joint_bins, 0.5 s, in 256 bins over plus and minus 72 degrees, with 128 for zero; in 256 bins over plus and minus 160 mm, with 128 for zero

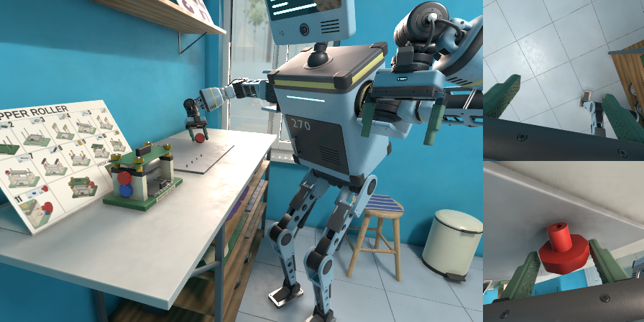R joints 117 104 -110 79 -43 86 61, 281 -587 41, 9 70 -71, -99 12 -1, 66. L joints 142 85 -79 132 103 -110 48, 350 394 267, 19 8 -98, 1 -100 -8, 110. Torso joints 378. Base. Camera 910 619 370, -57 -76 -32, -80 59 4

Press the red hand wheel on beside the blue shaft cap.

121 136 143 153 98 113 150 153 128 128 128 128 128 128 128 255 128 128 128 128
